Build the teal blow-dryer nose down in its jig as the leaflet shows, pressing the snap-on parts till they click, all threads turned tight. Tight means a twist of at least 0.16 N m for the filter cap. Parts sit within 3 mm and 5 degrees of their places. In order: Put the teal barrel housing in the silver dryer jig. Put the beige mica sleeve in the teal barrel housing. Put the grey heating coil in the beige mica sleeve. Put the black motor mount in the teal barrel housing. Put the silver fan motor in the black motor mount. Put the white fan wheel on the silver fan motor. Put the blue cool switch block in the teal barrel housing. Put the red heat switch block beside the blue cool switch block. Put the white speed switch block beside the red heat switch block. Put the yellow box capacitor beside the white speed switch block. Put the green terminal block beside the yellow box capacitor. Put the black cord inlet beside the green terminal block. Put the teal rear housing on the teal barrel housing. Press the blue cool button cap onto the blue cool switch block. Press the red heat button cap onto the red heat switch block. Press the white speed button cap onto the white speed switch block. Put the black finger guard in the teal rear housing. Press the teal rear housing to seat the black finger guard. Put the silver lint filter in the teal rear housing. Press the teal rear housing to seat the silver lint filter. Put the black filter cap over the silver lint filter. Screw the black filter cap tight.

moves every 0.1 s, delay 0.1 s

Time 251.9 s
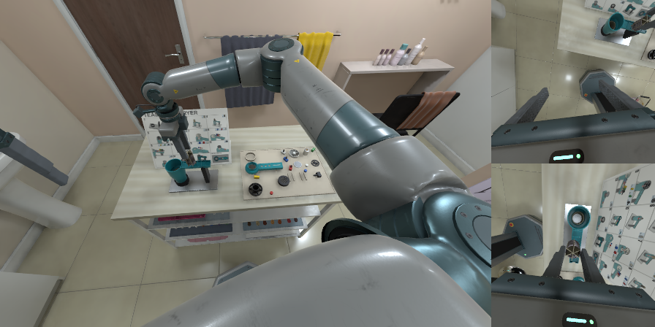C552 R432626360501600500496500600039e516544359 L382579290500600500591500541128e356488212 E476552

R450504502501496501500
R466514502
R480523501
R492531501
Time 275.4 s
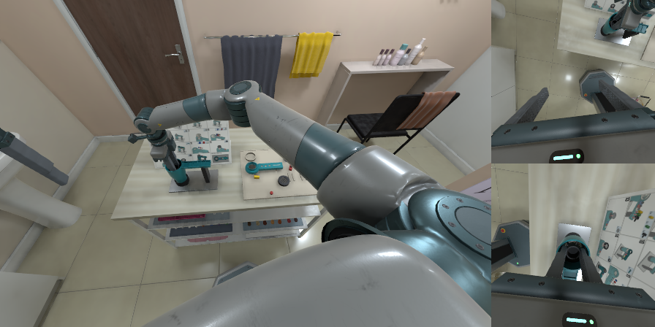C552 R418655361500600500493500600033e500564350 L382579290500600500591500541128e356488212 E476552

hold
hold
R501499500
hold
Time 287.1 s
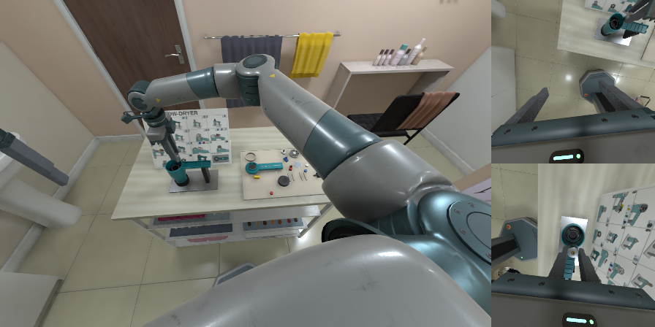C552 R421634362501600500493500600027e503552353 L382579290500600500591500541128e356488212 E476552

R494524498
R499522499
R501513500
hold
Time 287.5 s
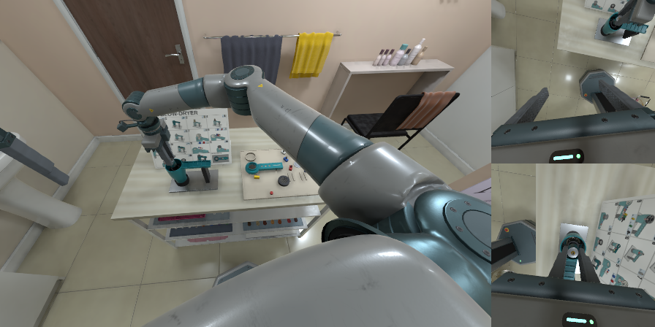C552 R417642361500600500493500600027e500557351 L383579290500600500591500541128e356488212 E476552

hold
hold
hold
hold
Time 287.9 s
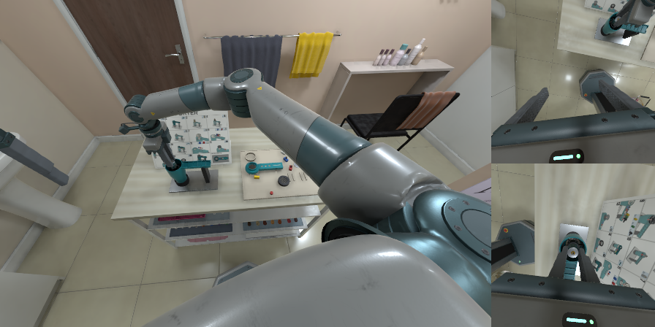C552 R417643361500600500493500600027e500557351 L383579290500600500591500541128e356488212 E476552

hold
R503499500
R504499500
hold
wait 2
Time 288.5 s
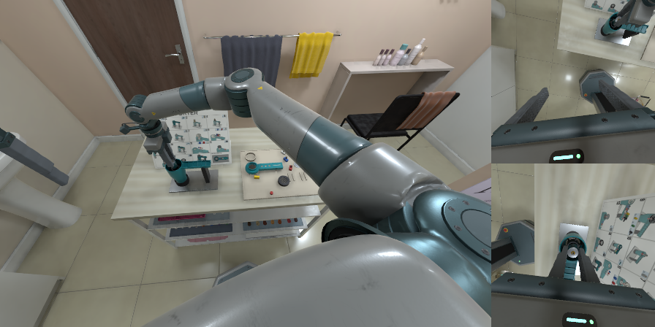C552 R417643361500600500493500600027e501557352 L382579290500600500591500541128e356488212 E476552

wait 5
R502501499
R502503499
R502505500
R501506500
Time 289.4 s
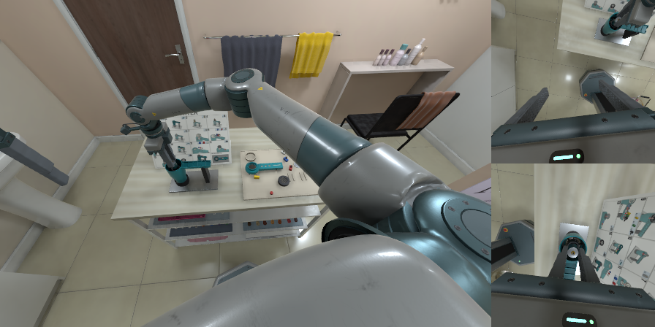C552 R418645361500600500493500600027e501558351 L382579290500600500591500541128e356488212 E476552

R501506500
R501506499
R502506499
R502506499
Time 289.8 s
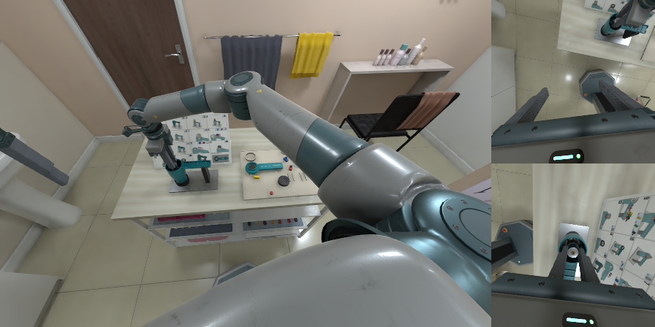C552 R418647362500600500493500600027e500559351 L382579290500600500591500541128e356488212 E476552

R502506499
R501506499
R501506499
R501505499
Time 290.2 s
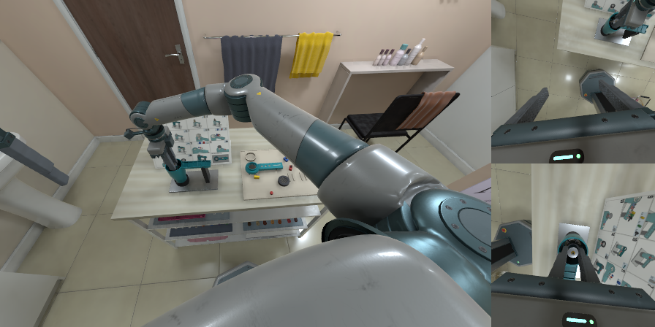C552 R417650361500600500493500600027e500561351 L382579290500600500591500541128e356488212 E476552

R502505499
R502505499
R502506499
hold
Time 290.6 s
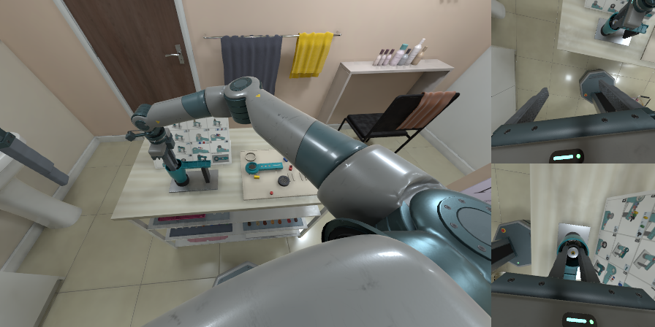C552 R418652361500600500493500600027e500562351 L383579290500600500591500541128e356488212 E476552

R501502499
R501499499
hold
hold
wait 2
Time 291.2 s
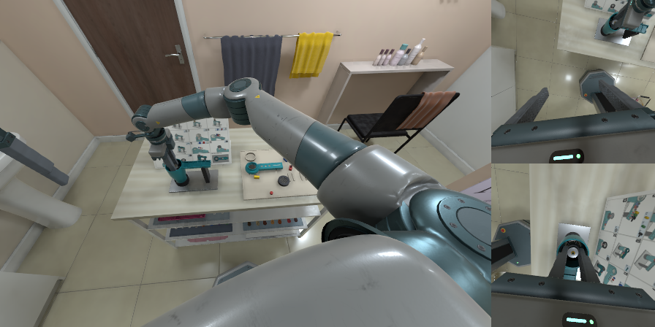C552 R417652361500600500493500600027e499563350 L382579290500600500591500541128e356488212 E476552

hold
R502499499500500500510
R502499500500500500508
hold
hold
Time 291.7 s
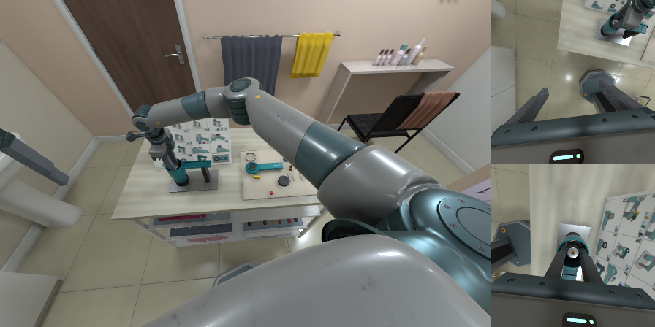C552 R418652362500600500493500600035e499563350 L382579290500600500591500541128e356488212 E476552

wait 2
R501492499
R501485499
R502474499
R505468500
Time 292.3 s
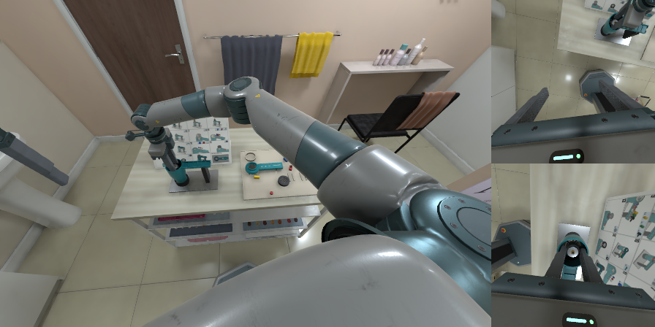C552 R417651362500600500493500600035e500561351 L382579290500600500591500541128e356488212 E476552

R516469504
R531477508499500500535
R548488514
R559496517
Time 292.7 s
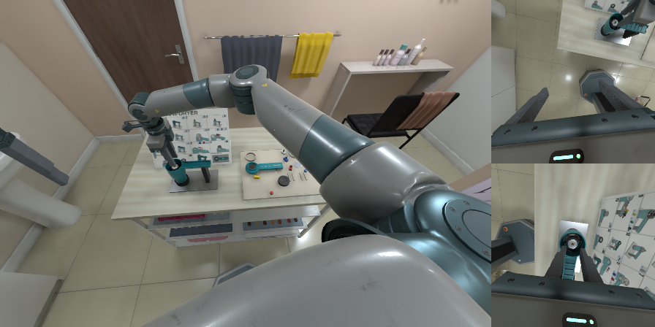C552 R424640363500600500493500600062e509554356 L383579290500600500591500541128e356488213 E476552

R565501519
R567504519
R567505519
R567506519
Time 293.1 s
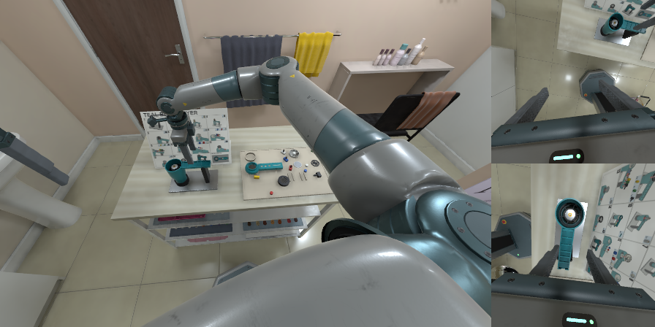C552 R445641370500600500493500600070e530553363 L382579290500600500591500541128e355488212 E476552

R567508519
R567511519e557501505
R566514519
R566515519
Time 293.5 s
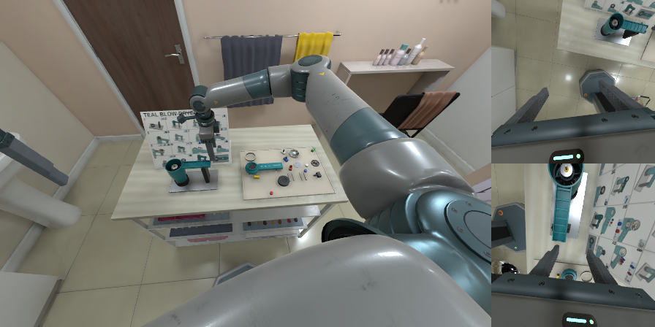C552 R467644377500600500493500600070e551554365 L382579290500600500591500541128e355489212 E476552

R565516519
R566517518
R565517519
R565518518
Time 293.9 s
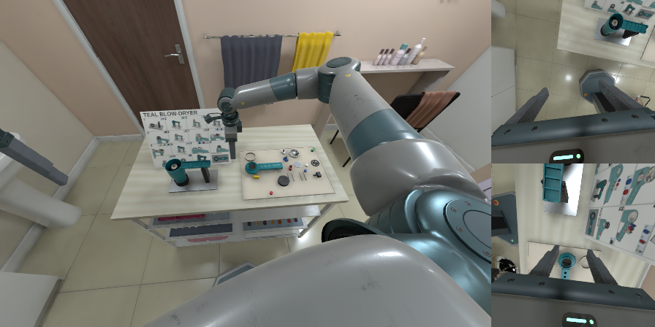C552 R489650383500600500493500600070e570556363 L382578290500600500591500541128e355488212 E476552

R565518519e546505489
R565517519
R564516519
R564517518
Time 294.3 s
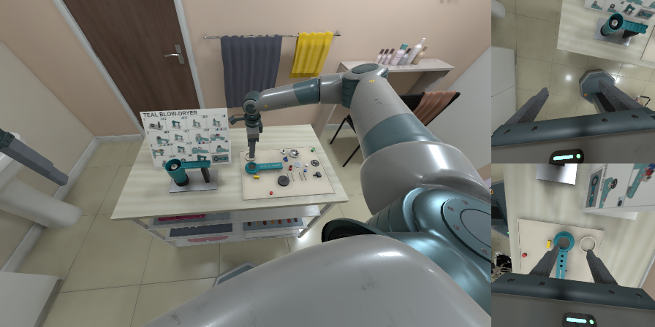C552 R511656390500600499493501600070e586558359 L382579290500600500591500541128e355489212 E476552

R564517518
R564518518
R564517519e532505484
R564517518e527504486
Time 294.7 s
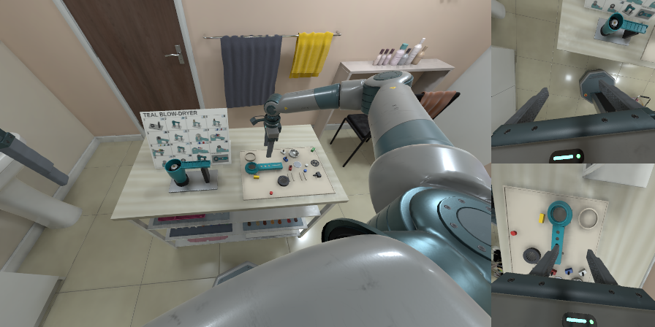C552 R533663397500600499493501600070e599561353 L382579290500600500591500541128e355489212 E476552

R565517519
R564517519
R560516517
R554514515
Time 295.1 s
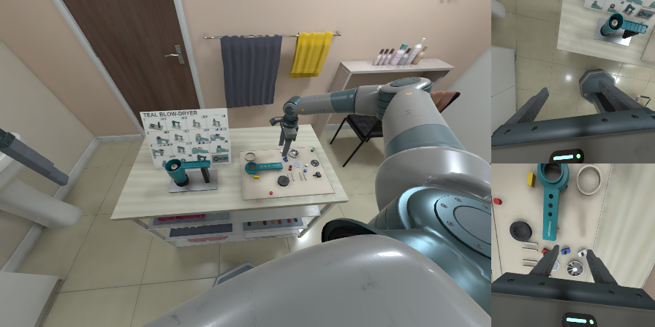C552 R555669404500600499493501600070e608563348 L382579290500600500591500541128e355489212 E476552

R542510512
R529507508
R515503504
hold
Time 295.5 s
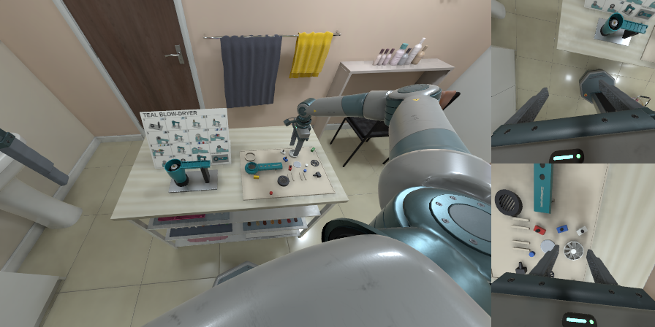C552 R568673408500600499493501600070e611565346 L382579290500600500591500541128e355489212 E476552

hold
hold
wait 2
R499498499
R498498498
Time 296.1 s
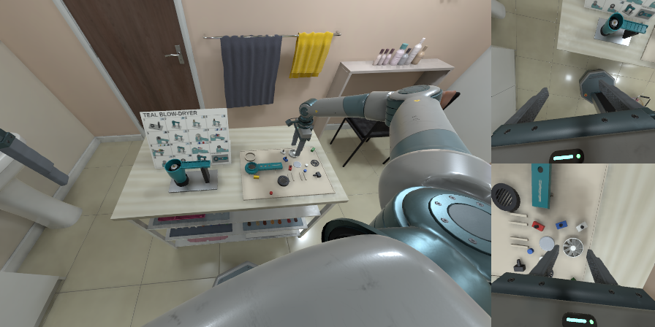C552 R569673408500600499493501600070e611565346 L382579290500600500591500541128e355489212 E476552

hold
hold
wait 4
R500502499501500500500
R500506499
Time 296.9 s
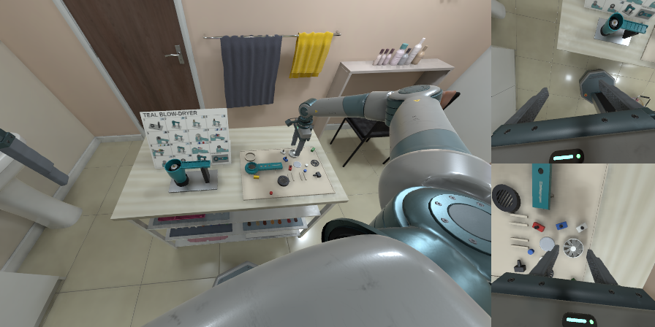C552 R569673408500600499493501600070e611565346 L382579290500600500591500541128e355488212 E476552

R500513499
R500517499
R500516499
R500512499
